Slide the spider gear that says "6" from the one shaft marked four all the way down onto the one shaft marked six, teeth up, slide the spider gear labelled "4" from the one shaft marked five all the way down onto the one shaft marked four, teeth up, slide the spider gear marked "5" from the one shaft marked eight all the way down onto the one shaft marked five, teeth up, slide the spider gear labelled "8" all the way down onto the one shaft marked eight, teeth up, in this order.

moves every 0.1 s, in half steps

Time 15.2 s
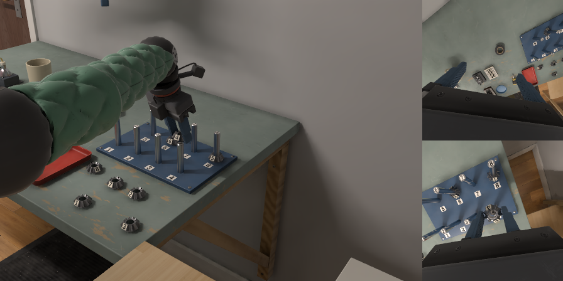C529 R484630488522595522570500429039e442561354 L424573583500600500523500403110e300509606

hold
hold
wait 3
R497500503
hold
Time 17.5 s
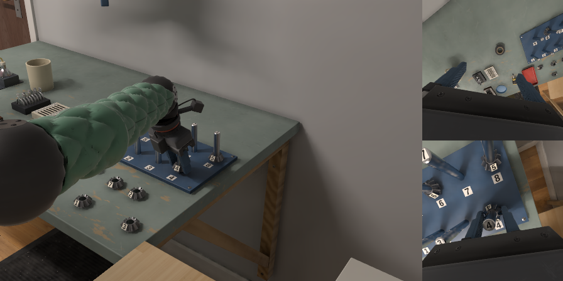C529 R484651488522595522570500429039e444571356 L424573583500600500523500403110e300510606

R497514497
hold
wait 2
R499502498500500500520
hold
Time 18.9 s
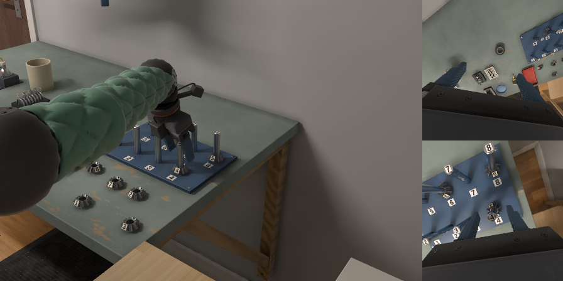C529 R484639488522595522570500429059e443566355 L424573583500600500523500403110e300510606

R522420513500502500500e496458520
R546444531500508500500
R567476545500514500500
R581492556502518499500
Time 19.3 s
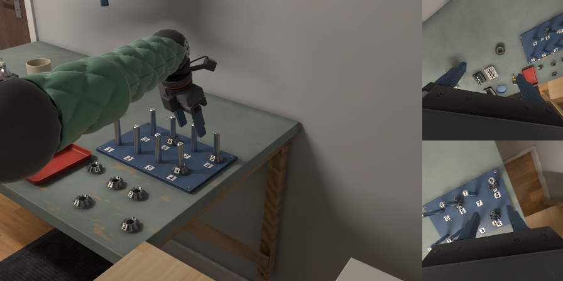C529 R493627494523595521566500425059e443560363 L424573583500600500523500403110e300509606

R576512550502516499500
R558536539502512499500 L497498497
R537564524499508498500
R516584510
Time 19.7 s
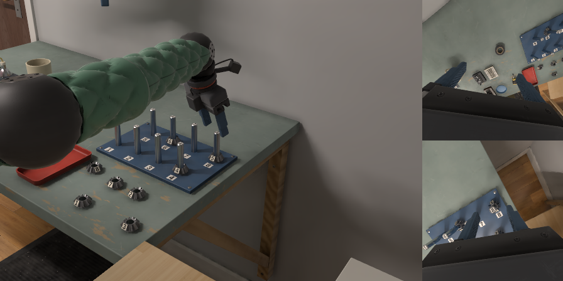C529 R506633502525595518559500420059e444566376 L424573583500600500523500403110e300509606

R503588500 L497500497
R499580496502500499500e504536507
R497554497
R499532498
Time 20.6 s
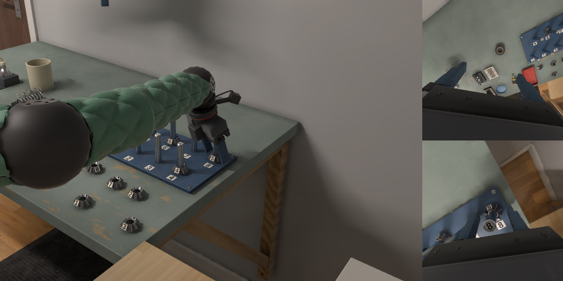C529 R506651503525595518559500419059e445574378 L424573583500600500523500403110e300509606

hold
hold
R499500496
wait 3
R499506498
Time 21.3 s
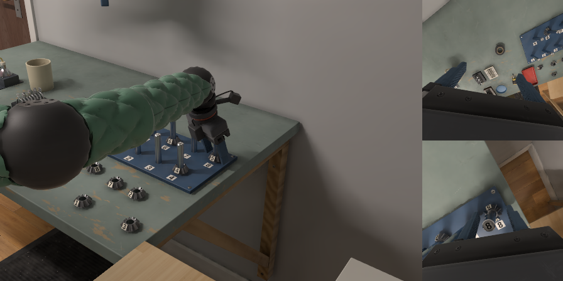C529 R506651503525595518559500419059e445574378 L424573583500600500523500403110e300509606

R497510500500500500460
R496508498500500500460
R497502497500500500460
hold
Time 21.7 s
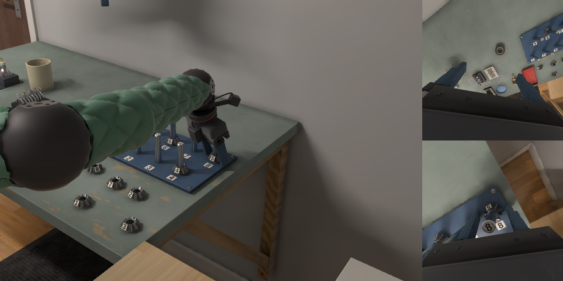C529 R506652503525595518559500419059e445575378 L424573583500600500523500403110e300509606

hold
R499500498502500499460
R499500498502500499490
R499500498500500500490
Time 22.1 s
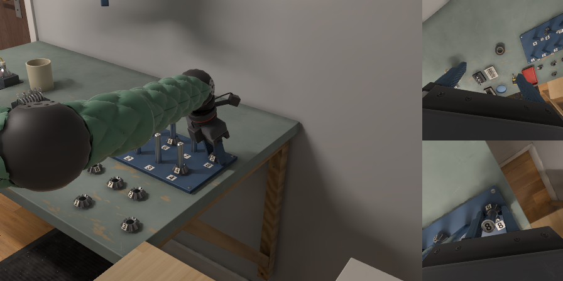C529 R506652503526595518559500419039e445575378 L424573583500600500523500403110e300509606

R499500498500500500490
hold
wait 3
R499488498
R499470498
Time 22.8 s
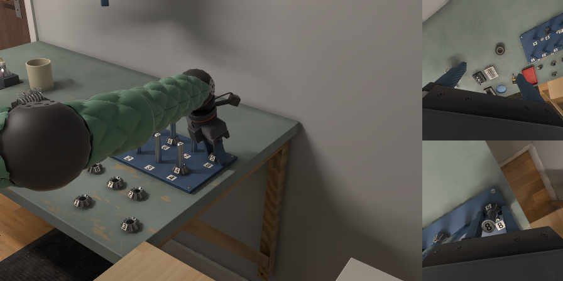C529 R506652503526595518559500419039e445575378 L424573583500600500523500403110e300509606

R499446498
R499428498
R499418498
R497418500
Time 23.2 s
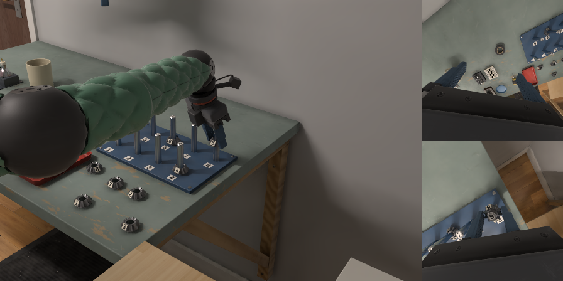C529 R506639503526595518559500419039e445569377 L424573583500600500523500403110e300509606

R494420502
R484428509
R459452526e494466521
R435478544
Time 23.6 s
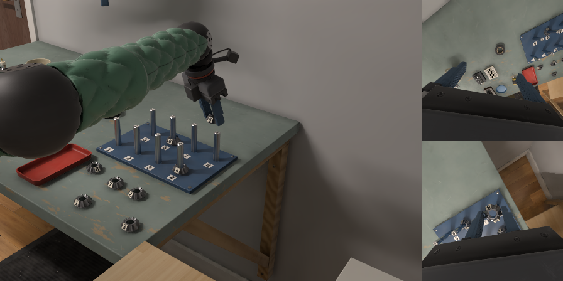C529 R502625505526595519559500419039e444561378 L424573583500600500523500403110e300509606

R417496557
R408500562498500501500
R405502562 L497500497
R407502564
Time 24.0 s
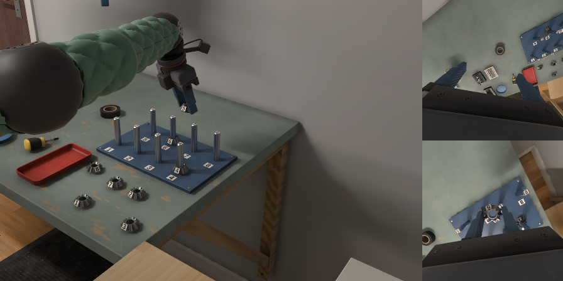C529 R485625518525595518559499419039e443558386 L424573583500600500523500403110e300509606

R410504561
R417502557
R428504548
R442506537e492492545
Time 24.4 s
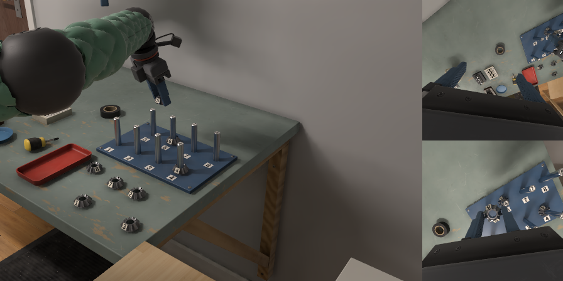C529 R468625530525595518559499419039e441556396 L424573583500600500523500403110e300509606

R460514524 L499498496
R477520513500500500500
R491522502
R496520498
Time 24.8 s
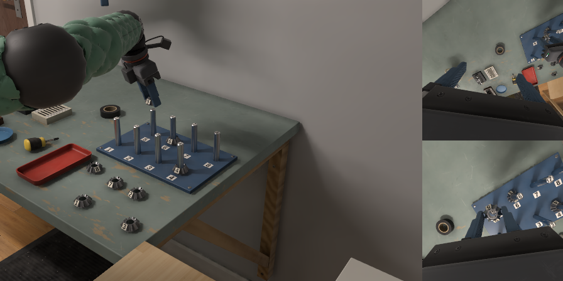C529 R462629534525595517559499419039e441557400 L424573583500600500523500403110e300509605

R497512497
R497506497
hold
R500500497
hold
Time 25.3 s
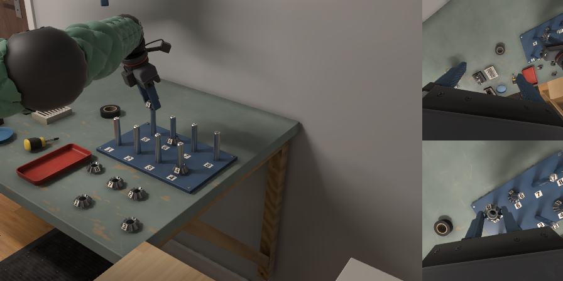C529 R462631534525595517559499419039e441558401 L424573583500600500523500403110e300509605

hold
R497504497
R497508497502500499500
R497512497
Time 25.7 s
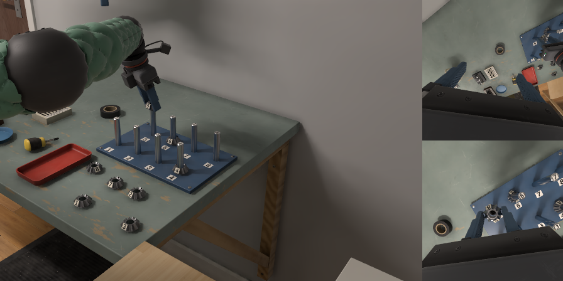C529 R462632534526595518559499419039e441558400 L424573583500600500523500403110e300509605

R500514497
R499520498
R497532497
R497544497
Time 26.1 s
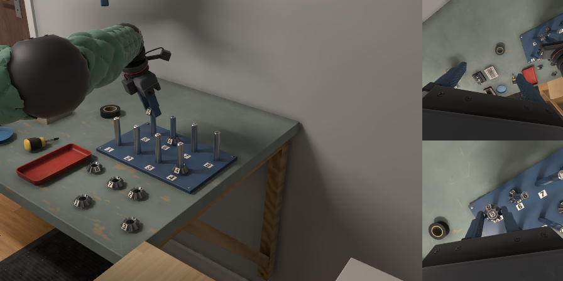C529 R462637534526595518559499419039e441560401 L424573583500600500523500403110e300509605

R497556497
R497562497
R497556497
R497542497
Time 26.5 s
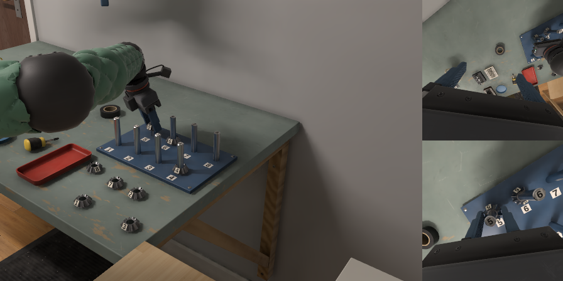C529 R462649534526595518559499419039e442567402 L424573583500600500523500403110e300509605

R497530497
R497518497
R497512497
hold
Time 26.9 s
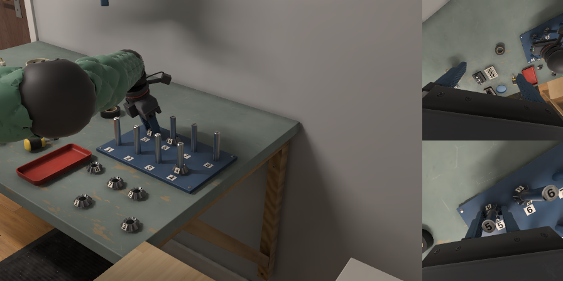C529 R462652534526595518559499419039e442569402 L424573583500600500523500403110e300509605

hold
hold
R497502497500500500520
hold
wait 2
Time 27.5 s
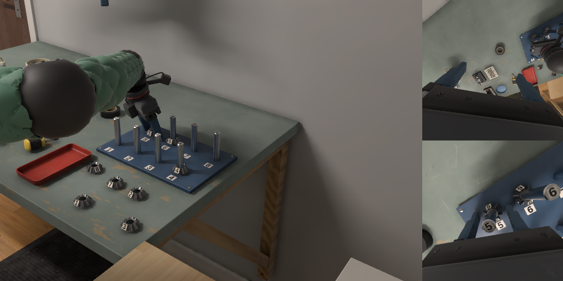C529 R462653534526595518559499419059e442569402 L424573583500600500523500403110e300509605

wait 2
R500492497
R500480497
R499456498
R499428498
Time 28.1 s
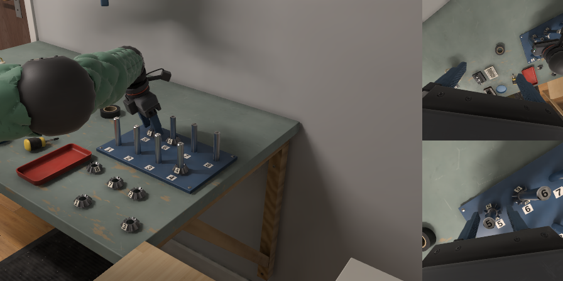C529 R462649534526595518559499419059e442567402 L424573583500600500523500403110e300509605

R497408497e492444497
R495404491e492446491
R483418478500508500500e493450483
R466448453500518500500
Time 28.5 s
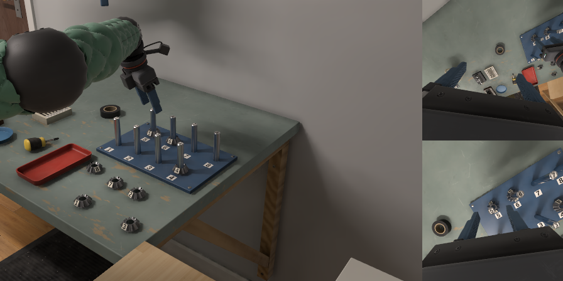C529 R461630532526595518557499418059e441556399 L424573583500600500523500403110e300509605

R449472430500528500500
R439490413500534500500
R434498407500538500500
R431502404500538500500
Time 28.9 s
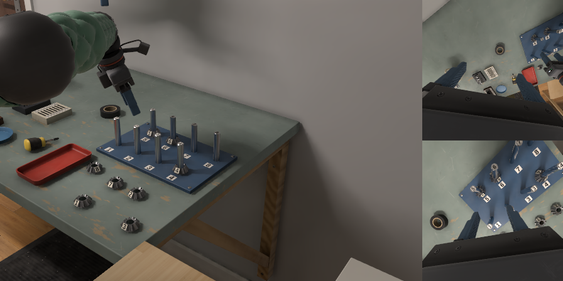C529 R450626516530595512538499407059e440549387 L424573583500600500523500403110e300509605

R432502405500538500500
R432502405500536503500e493472447
R439510413500534503500
R447522424498532501500
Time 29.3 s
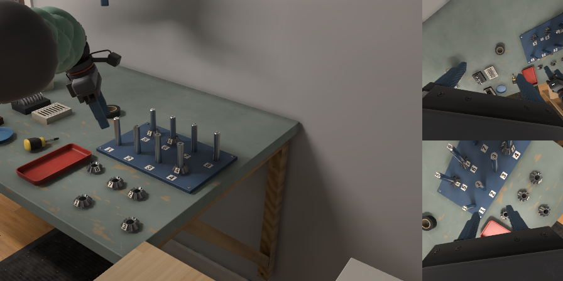C529 R436627498532595504513500401059e439543376 L424573583500600500523500403110e300509605

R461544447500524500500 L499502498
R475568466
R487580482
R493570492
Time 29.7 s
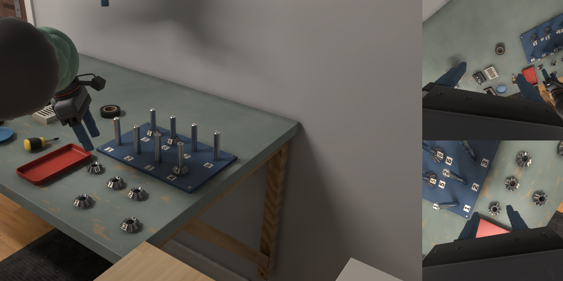C529 R431638490532595501502500400059e441549373 L424573583500600500523500403110e300509606

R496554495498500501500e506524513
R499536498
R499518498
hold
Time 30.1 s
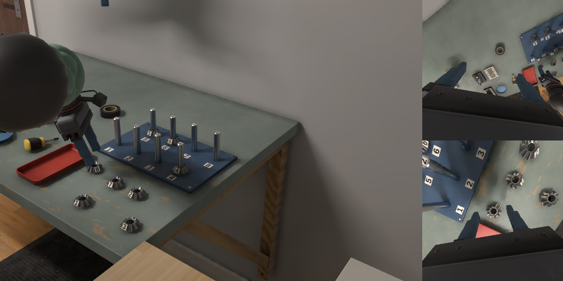C529 R431647490531595500502500400059e442553375 L424573583500600500523500403110e300510606

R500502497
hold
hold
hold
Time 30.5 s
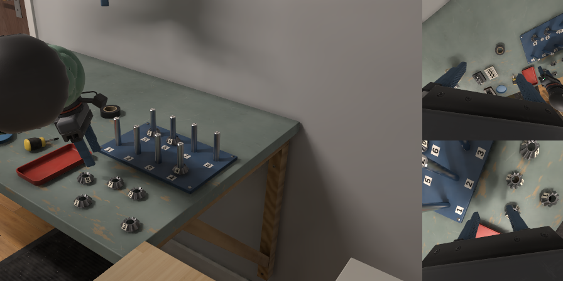C529 R431647490531595500502500400059e442553375 L424573583500600500523500403110e300510606

hold
hold
R494502484502502499500
R491506468502506499500
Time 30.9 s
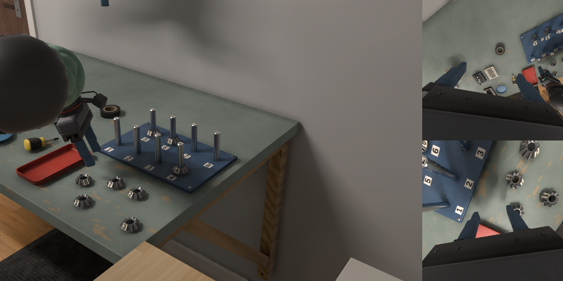C529 R431647489532595501502500400059e442553374 L424573583500600500523500403110e300509605

R488508450500508500500
R487512442500508500500
R487522452500506500500
R492534475
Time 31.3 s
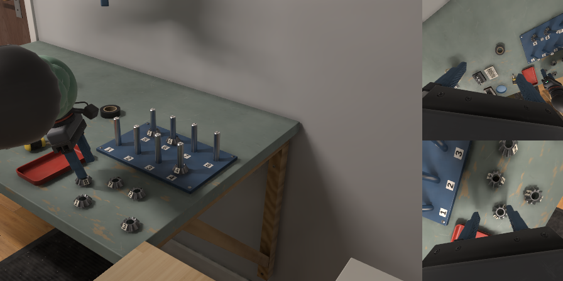C529 R428650480532595499497500400059e442554367 L424573583500600500523500403110e300510606

R496534490
R499526496
hold
R499506498
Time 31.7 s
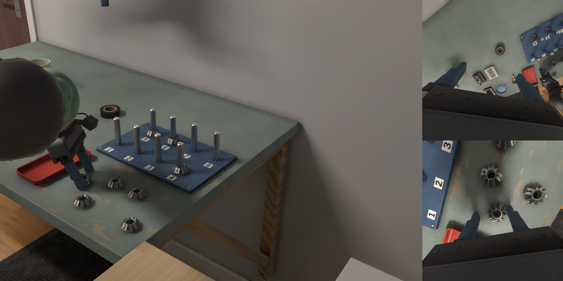C529 R428655478532595499496500400059e443557367 L424573583500600500523500403110e300509606

hold
R499502498500500500460
R499500498500500500460
R499500498500500500460
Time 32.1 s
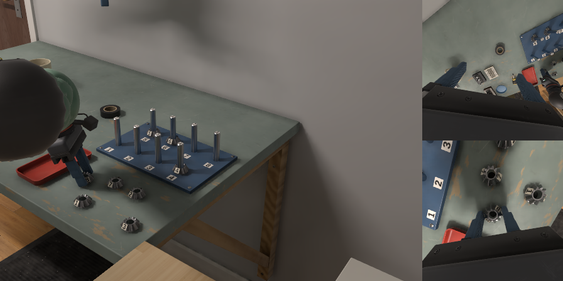C529 R428655478531595499496500400039e443557367 L424573583500600500523500403110e300510606

R499500498500500500460
hold
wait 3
R499488496e496484498
R499470496
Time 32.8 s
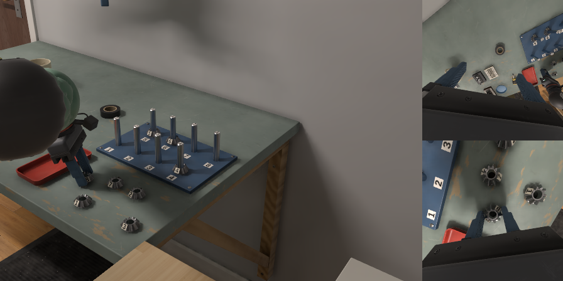C529 R428654478531595499496500400039e442556367 L424573583500600500523500403110e300510606

R499442498
R499420498
R502402499
R508398501e481440479
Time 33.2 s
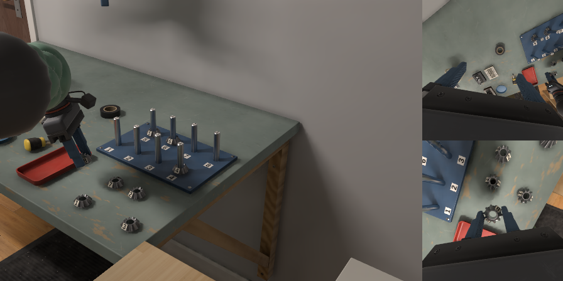C529 R428639478532595499496500400039e440548364 L424573583500600500523500403110e300510606

R531416508500492500500e484454482
R557434516500482500500e490472482
R582466524500474500500e498500486
R597486529502470499500e503514495
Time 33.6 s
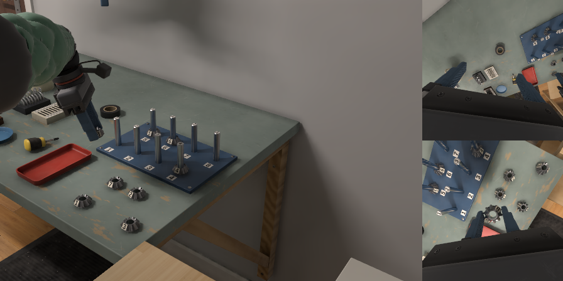C529 R439625482531595502507500400039e438542360 L424573583500600500523500403110e300509606

R604500531502468499500
R606500532502468499500
R604502531502468499500
R604502531502468499500
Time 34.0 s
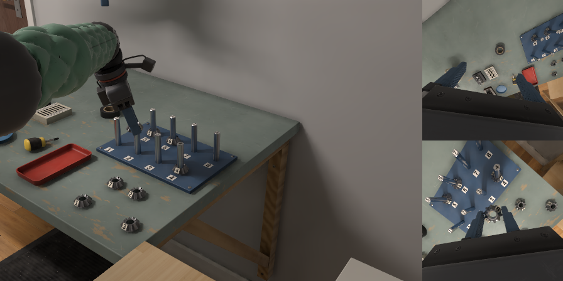C529 R461625489529595509530500404039e440548360 L424573583500600500523500403110e300509606

R603502529500468497500e510528520
R603502532500468497500e510526526
R606502532502468499500e511530533
R603502532502468499500e510534536
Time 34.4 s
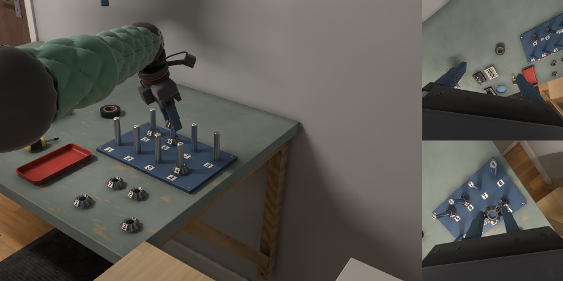C529 R482625495527595515550500414039e442554365 L424573583500600500523500403110e300509606

R596502527502470499500e510534539
R588502527502472499500
R574504520502478499500
R556506518502482499500
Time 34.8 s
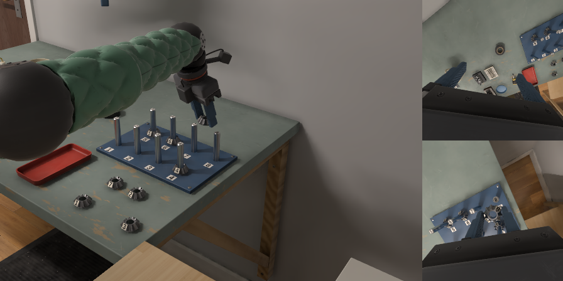C529 R501625501523595521566501425039e443560372 L424573583500600500523500403110e300509606

R536516511500488497500
R520522504
R506524500
R500518500
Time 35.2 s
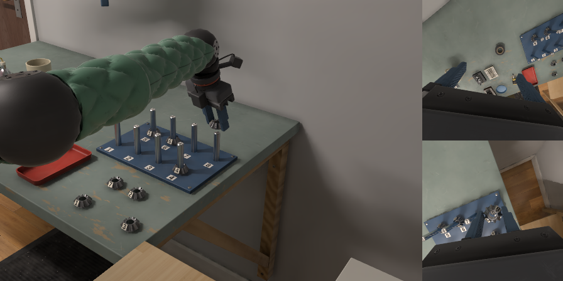C529 R506629503523595522570500429039e444564375 L424573583500600500523500403110e300509606

R499510498
hold
hold
hold
R496504498501498502500
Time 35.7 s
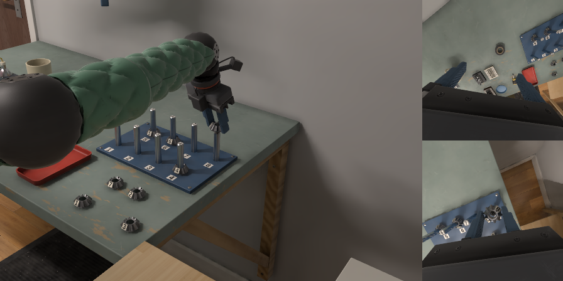C529 R506631503523595522570500429039e444565375 L424573583500600500523500403110e300509606

R496510498
R497514497
R499514498
R499520498
